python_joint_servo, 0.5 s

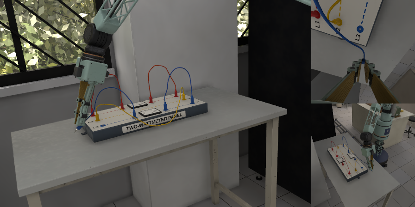R joints 56 58 75 29 40 92, 685 -780 118, 37 2 -93, -17 98 -5, 11. Torso joints 221. Camera 895 408 521, -40 -87 -30, -89 44 -9
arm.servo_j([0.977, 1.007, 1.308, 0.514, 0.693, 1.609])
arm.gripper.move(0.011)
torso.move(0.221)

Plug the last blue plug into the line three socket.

arm.servo_j([0.888, 1.050, 1.107, -0.061, 0.953, 2.048])
arm.gripper.move(0.000)
